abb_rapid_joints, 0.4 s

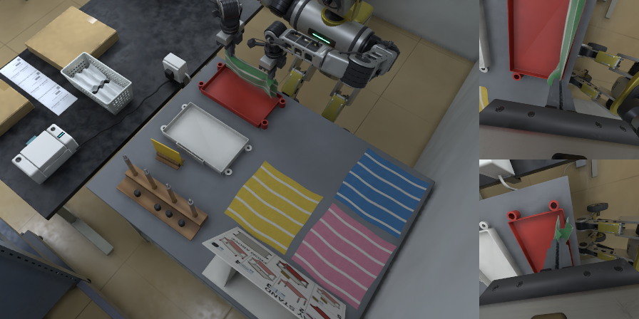R joints 145 64 -122 124 -62 94 -38, 324 -262 142, 0 0 -100, -100 -4 0, 3. L joints 121 3 -93 96 121 -86 3, 319 -71 142, -1 0 -100, -100 -4 1, 2. Torso joints 237. Base. Camera 1097 405 1236, -35 -29 -89, -62 78 -1
T_ROB_R: MoveAbsJ [144.9,64.2,-122.4,124.0,-61.9,93.7,-38.0], vmax, fine, tool0;
T_ROB_R: g_MoveTo 2.6;
T_ROB_L: MoveAbsJ [120.6,2.8,-93.2,95.8,120.7,-85.7,3.4], vmax, fine, tool0;
T_ROB_L: g_MoveTo 2.4;
Set_torso [237.4];
Set_base [0.0,0.0,0.0];

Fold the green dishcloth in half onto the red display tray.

T_ROB_R: MoveAbsJ [140.7,62.3,-123.6,121.6,-64.5,90.9,-39.4], vmax, fine, tool0;
T_ROB_R: g_MoveTo 5.8;
T_ROB_L: MoveAbsJ [117.4,2.7,-95.1,93.7,119.0,-85.2,0.9], vmax, fine, tool0;
T_ROB_L: g_MoveTo 5.7;
Set_base [-0.2,0.0,0.0];
